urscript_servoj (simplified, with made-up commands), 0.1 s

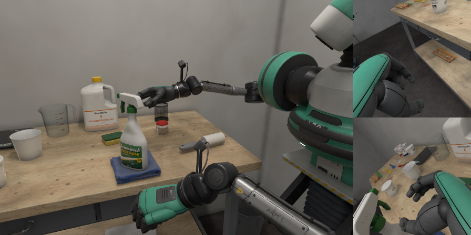R joints -42 58 51 128 44 -31 108, 481 -425 232, 78 54 -30, 57 -82 -1, 39, tips 15 20 124, 24 74 125, 6 74 126, -10 40 66, -22 39 59. L joints 50 29 -55 103 28 -60 55, 551 -17 66, 14 -35 -92, -96 17 -21, 20, tips 15 -22 124, 15 -71 126, 6 -44 74, -10 -40 66, -22 -39 60. Torso joints 300. Camera 624 416 469, -30 -90 -33, -95 31 -1
right: servoj([-0.7395, 1.0052, 0.8889, 2.2261, 0.7643, -0.5375, 1.8921])
right: rq_move(152)
right: set_thumb([0.015, 0.020, 0.124])
right: set_index([0.024, 0.074, 0.125])
right: set_middle([0.006, 0.074, 0.126])
right: set_ring([-0.010, 0.040, 0.066])
right: set_little([-0.022, 0.039, 0.059])
left: servoj([0.8665, 0.5024, -0.9615, 1.8059, 0.4922, -1.0427, 0.9682])
left: rq_move(201)
left: set_thumb([0.015, -0.022, 0.124])
left: set_index([0.015, -0.071, 0.126])
left: set_middle([0.006, -0.044, 0.074])
left: set_ring([-0.010, -0.040, 0.066])
left: set_little([-0.022, -0.039, 0.060])
set_torso([0.300])

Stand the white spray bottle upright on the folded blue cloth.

right: servoj([-0.7391, 1.0028, 0.8931, 2.2225, 0.7756, -0.5359, 1.8807])
right: rq_move(153)
right: set_middle([0.006, 0.074, 0.125])
right: set_ring([-0.010, 0.041, 0.065])
right: set_little([-0.021, 0.039, 0.059])
left: set_index([0.016, -0.071, 0.125])
left: set_ring([-0.010, -0.041, 0.066])
left: set_little([-0.021, -0.040, 0.059])
